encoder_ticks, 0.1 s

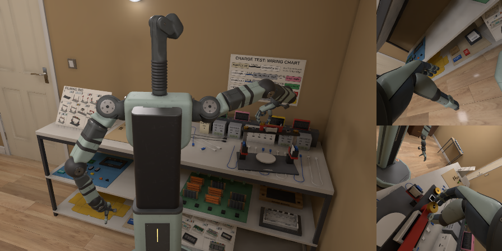R joints 144 65 -26 51 -54 -90 -84, 356 -574 1044, 1 -1 -100, 19 98 -1, 30, tips 13 18 104, 21 61 106, 6 60 105, -8 34 55. L joints 154 146 -44 65 -25 -1 -131, 167 302 528, 1 -2 -100, -100 0 -1, 81, tips 13 10 103, 18 -89 104, 3 -90 105, -11 -90 102. Torso joints 783. Base. Camera -1029 -68 1620, 91 -5 -40, -4 -100 3
3682,2784,1756,2626,1433,1029,1090,30,13,18,104,21,61,106,6,60,105,-8,34,55,3803,3712,1550,2784,1758,2031,557,81,13,10,103,18,-89,104,3,-90,105,-11,-90,102,783,0,0,2048

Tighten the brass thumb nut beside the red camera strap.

3513,2759,1941,2537,1527,835,796,30,13,18,104,20,61,105,6,60,105,-8,34,55,3803,3712,1550,2784,1758,2032,557,81,13,10,103,18,-89,104,3,-89,105,-11,-90,102,783,0,0,2048
